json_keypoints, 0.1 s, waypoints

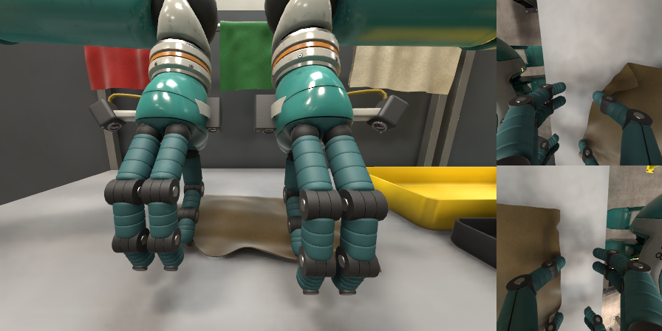R 318 -51 33, -34 0 -94, -94 0 34, 40, tips 0 -29 145, 12 28 147, -12 28 147. L 337 68 34, -34 -1 -94, 94 -1 -34, 40, tips 0 29 145, 12 -28 147, -12 -28 147. Base. Head 0 13. Camera 193 0 133, 98 0 -22, 0 -100 0
{"right": {"points": [359.3, -51.6, 146.0, 346.7, -51.2, 22.9, 290.0, -51.0, 43.5], "thumb": [0.0, -29.5, 145.3], "index": [11.5, 28.2, 146.5], "middle": [-11.5, 27.8, 146.8]}, "left": {"points": [378.2, 69.1, 146.4, 365.1, 68.0, 23.4, 309.0, 68.7, 43.9], "thumb": [0.0, 28.9, 144.9], "index": [11.5, -27.7, 146.8], "middle": [-11.5, -28.1, 146.8]}, "base": [0.0, 0.0, 0.000], "head": [0.001, 0.219]}

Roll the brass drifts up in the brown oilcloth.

{"right": {"points": [362.9, -51.7, 159.1, 350.6, -51.3, 36.1, 294.1, -50.9, 56.4], "thumb": [0.0, -29.5, 145.6], "index": [11.5, 28.3, 146.5], "middle": [-11.5, 28.3, 146.7]}, "left": {"points": [386.4, 66.3, 155.6, 374.3, 66.1, 32.5, 317.9, 66.6, 52.7], "thumb": [0.0, 29.3, 145.3], "index": [11.5, -27.9, 146.7], "middle": [-11.5, -28.2, 146.7]}, "base": [0.0, -0.4, -0.001], "head": [0.001, 0.221]}
